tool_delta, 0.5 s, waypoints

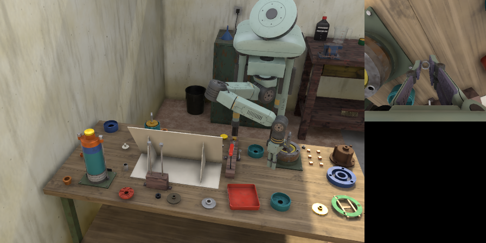R 471 1083 1306, 0 100 -1, -67 0 -74, 18. Base. Camera 1142, 0 53 85, 100 0 0

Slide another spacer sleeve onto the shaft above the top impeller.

R319547429501502499496 B500500500
